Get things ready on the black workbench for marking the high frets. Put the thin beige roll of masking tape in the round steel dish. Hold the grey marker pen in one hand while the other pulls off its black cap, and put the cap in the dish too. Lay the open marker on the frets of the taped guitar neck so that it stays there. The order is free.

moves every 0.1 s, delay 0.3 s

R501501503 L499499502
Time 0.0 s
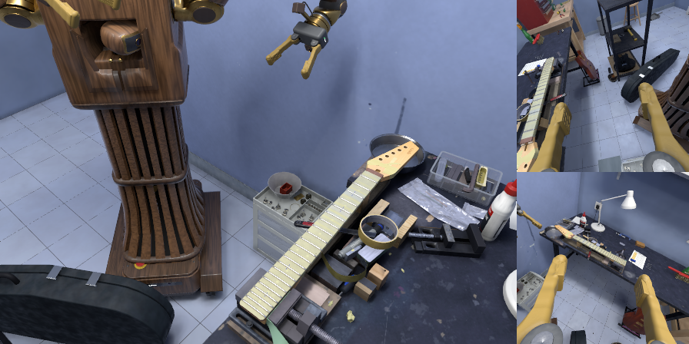C542 R427568433583540462461494408100e308536477 L517621480441549436427502569100e510533498

hold
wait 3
L506500493501495500460
L511499483502490500460
L518499472503484500460
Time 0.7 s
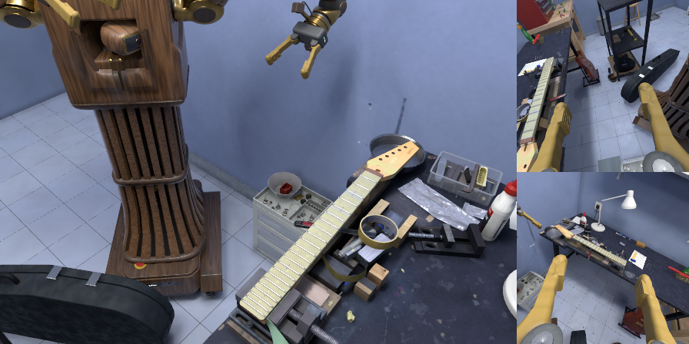C542 R427568434583540462461495408100e308536477 L517620480441550436427502569100e510533498

L523499464503480500460
L526499460504477501475e481501476
L527499458504476501500
L527499457504476500500
L527498457504476500500
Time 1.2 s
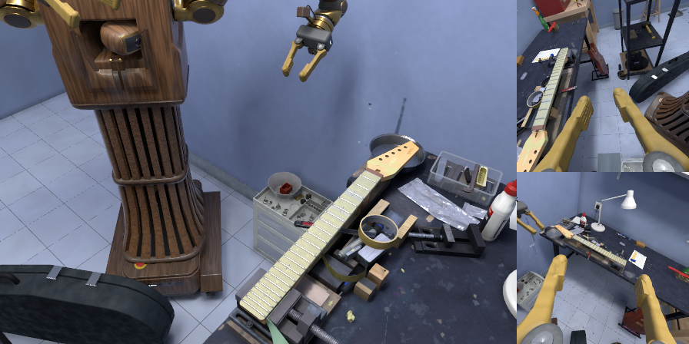C542 R427568434583540462461494408100e308536477 L524621468456552427414499551026e506532494

L528498457504475500500e473503472
L528498458505475500500e471505470
L528499458505475500500e471507469
L528499458504475500500e470509469
L528499458504475500500e471512469
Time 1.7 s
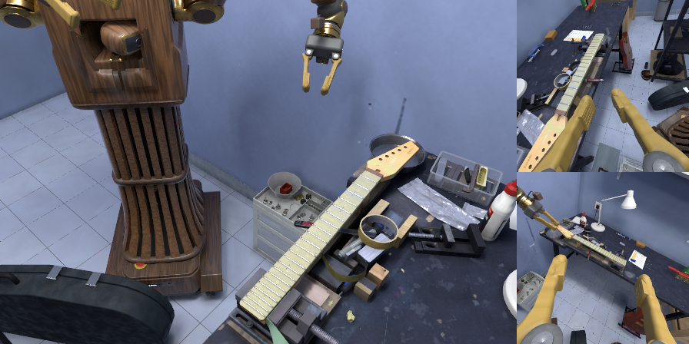C542 R427568434583540462461494408100e308536477 L536620449482557420402496519026e497532486

L528498458504475500500e470514469
L527498458504475500500e471516469
L527498459504475500500e473519469
L527498459504475500500e475522469
L527499459505475500500e479525470
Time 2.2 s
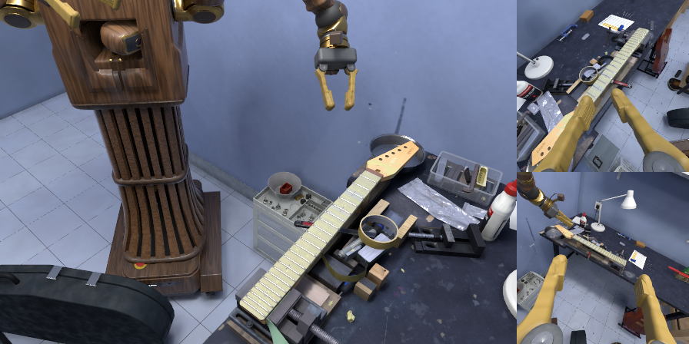C542 R427568434583540462461494408100e308536477 L547620431510563423401495484026e486534477

L526499459505475500500e484527472
L526499460505476500500e489529474
L525498463504477500500e494530475
L523498466504478499500e497534474
L518498474503482499500
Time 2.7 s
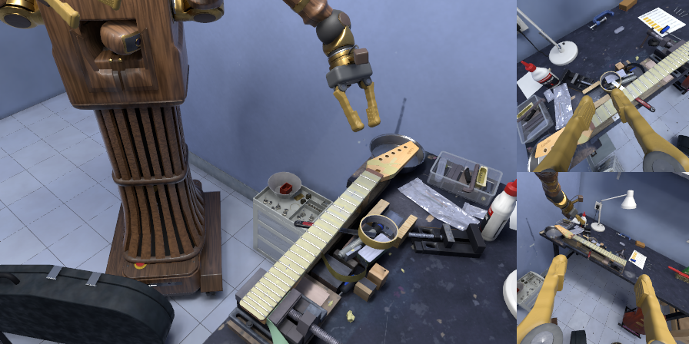C542 R427568434583540462461494408100e308536477 L558620413534569436413497450026e478541468

L513498481502487499500
hold
L504499498
hold
hold
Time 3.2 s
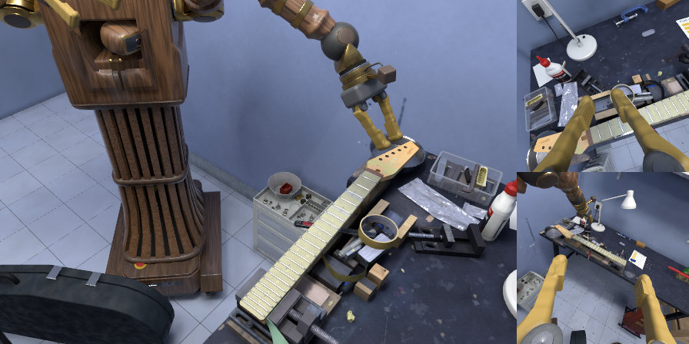C542 R427568434583540462461494408100e308536477 L565620401548572449427500431026e476548463

hold
hold
hold
L499499504
hold
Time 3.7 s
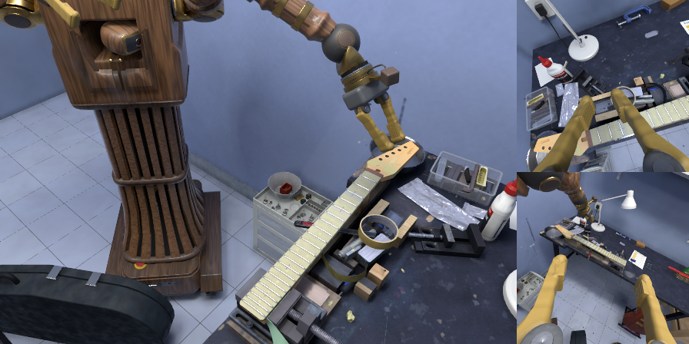C542 R427568434583540462461495408100e308536477 L565620401548571449428500431026e476548462

hold
L499499504
hold
hold
hold
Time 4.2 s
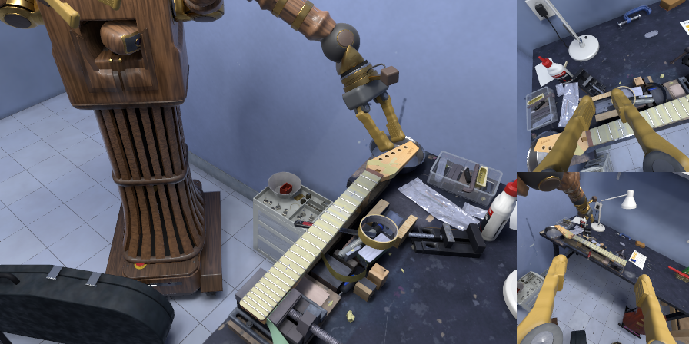C542 R427568434583540462461495408100e308536477 L565620401548571449428500431026e476548462

R500504503e504511488 L500503503e501518491
R500510503e504518488 L500510503e501525491
R500519503e504526488 L500518503e501533491
R501527503e505531488 L499526503e501539491
R501533503e505533488 L499532503e502542491
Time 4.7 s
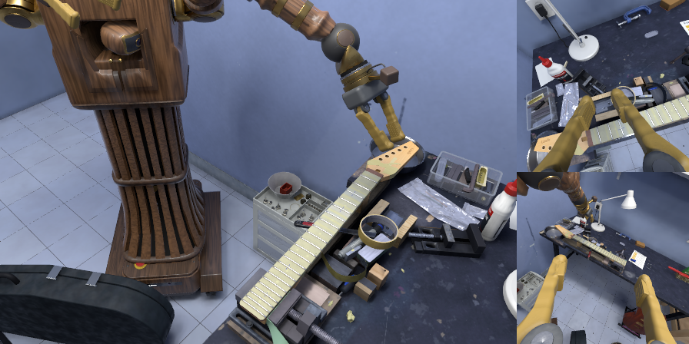C542 R427570434583541462461494408100e308537477 L565622401548571449428500431026e476549462

R501532503e505533489 L499531503e502542491
R501530503e505533489 L500529503e502541491
R501527503e505532490 L500526503e501540492
R501527503e505532490 L499525503e501540492
R501527503e505532491 L499525503e500540492
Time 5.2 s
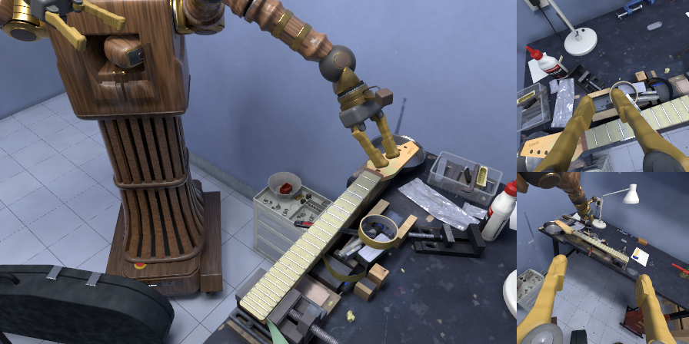C542 R427581434583540462461495408100e308548476 L565633401549571449428500431026e477560462

R501528503e505532491 L499526503e500541492
R500528503e504532491 L499527503e500541492
R500527503e504532491 L500526503e501541492
R501527502e504532490 L500527503e501540492
R501525502e504531491 L500525503e500539492
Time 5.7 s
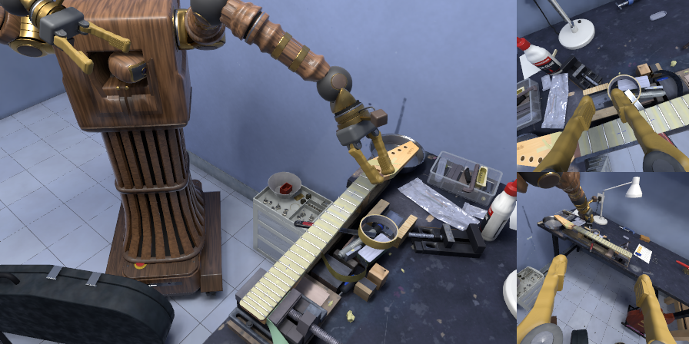C542 R427592434583540462461495408100e308559476 L565644401548571449428500431026e477572462

R501521503e504531491 L499520503e499538492
R501513503e504524492 L499512503e498531493
hold
hold
hold
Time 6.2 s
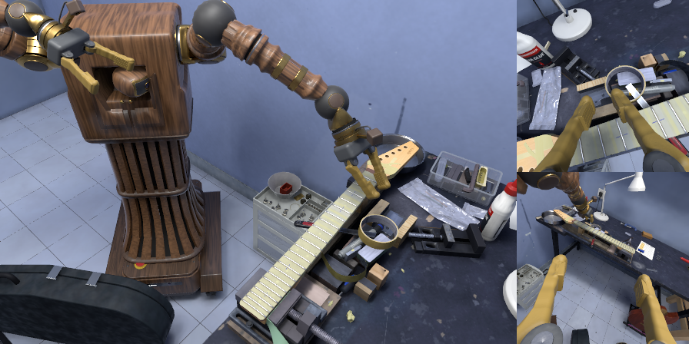C542 R427602433583540462461495408100e308570476 L565654401548571449428500431026e476582462

hold
hold
hold
hold
R500501503
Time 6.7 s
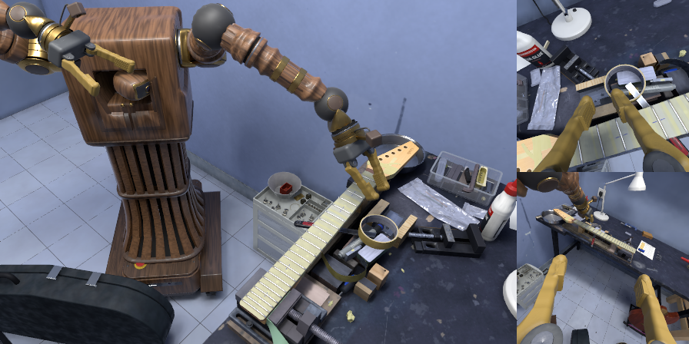C542 R427602434583540462461494408100e308570476 L565654401548571449428500431026e476583462

hold
hold
L505506496498500501497
L511513490497500502500
L516519485496500503500
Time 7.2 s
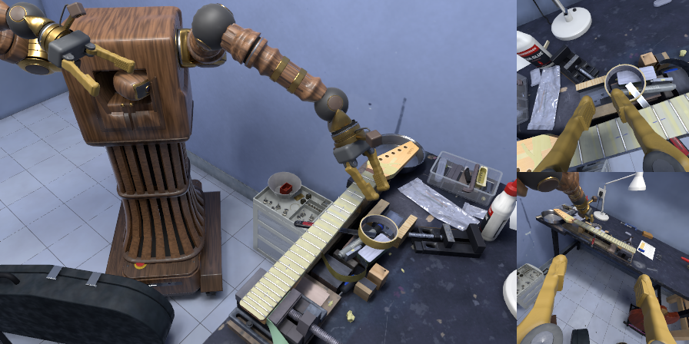C542 R427602434583540462461495408100e308570476 L565654401548571449428500431026e476583462

L517522484496500503500
L513521487497500503500
L509520492
L505518496
L503515499
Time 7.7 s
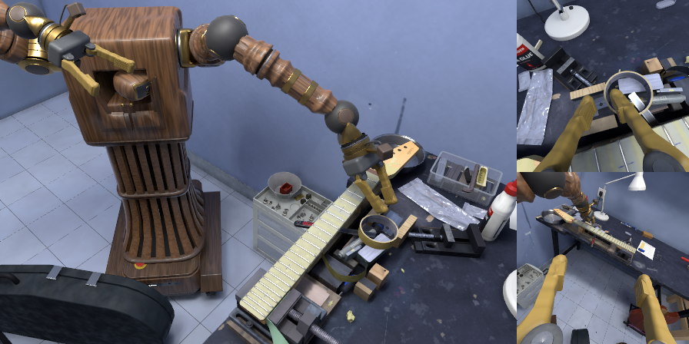C542 R427602434583540462461494408100e308570476 L571661394546571447428494431023e485590460

L502510501
hold
L499502503499500500500
L499500504499500500477
L499500504
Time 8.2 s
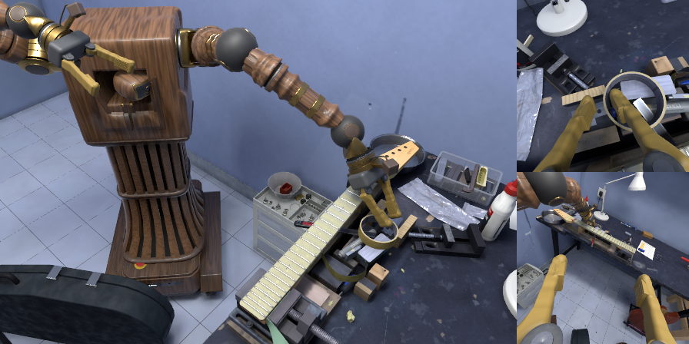C542 R427602434583540462461494408100e308570476 L573667392545571446428493431023e488594459

hold
hold
hold
hold
L499498504
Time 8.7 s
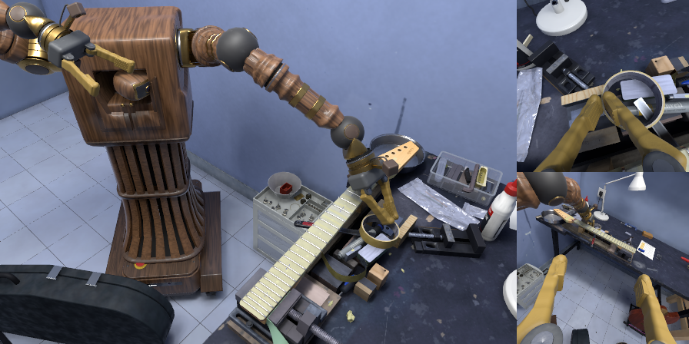C542 R427602434583540462461495408100e308570476 L573667392545571446428493431002e488594459

L499491505
L500482506e495509494
L501474507
L501471508
L501474507
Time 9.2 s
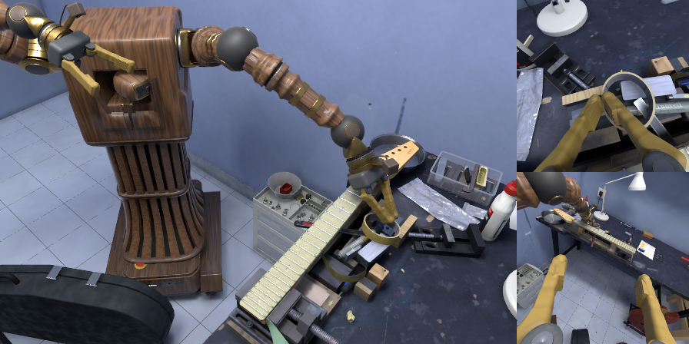C542 R427602434583540462461495408100e308570476 L573665393545571446428493431001e488593460

L501480506
L500488505
L500494504
hold
hold
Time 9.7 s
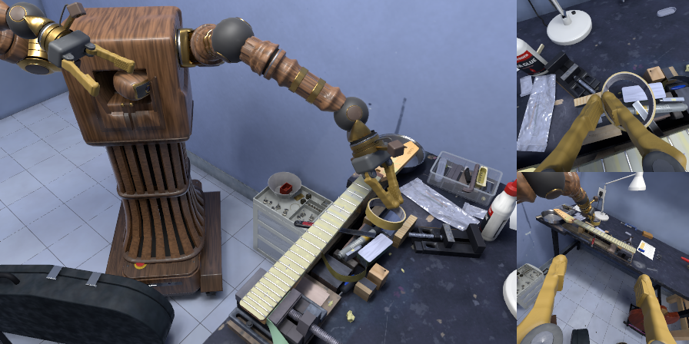C542 R427602434583540462461495408100e308570476 L574656394545571446428493431001e486589461

hold
L502492512
L506486524
L511483541502498500500
L515486555504497501500e505492507
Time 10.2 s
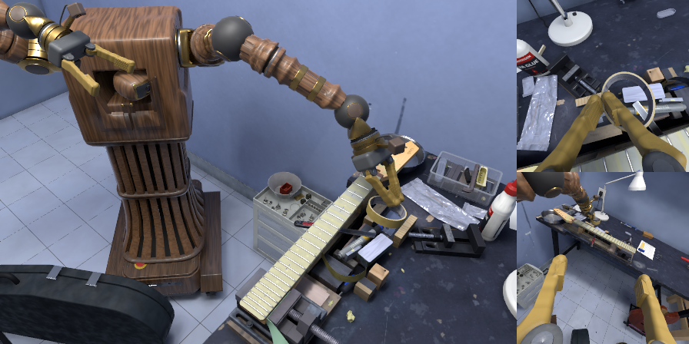C542 R427602434583540462461495408100e308570476 L574655395545571446428493431001e486588461

L518491563506496501500e506494506
L519495568507495502500e508496506
L519498569508495502500e510497506
L519499570508495502500e511499505
L519499569508495502500
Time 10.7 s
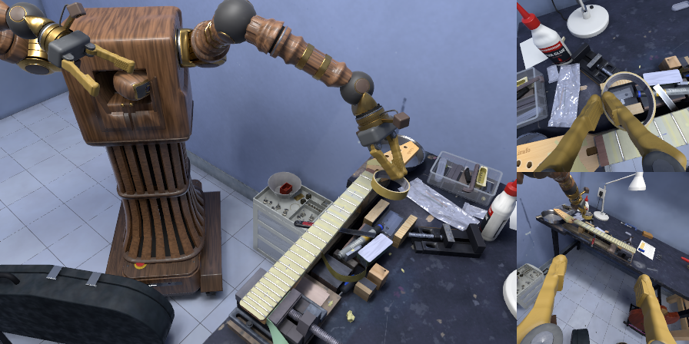C542 R427602434583540462461495408100e308570476 L581650416547574452431496428001e488580468

L519499569508495502500
L519499569508495501500
L519499569508495501500
L519499570508494501500e515507503
L518500569508494502500
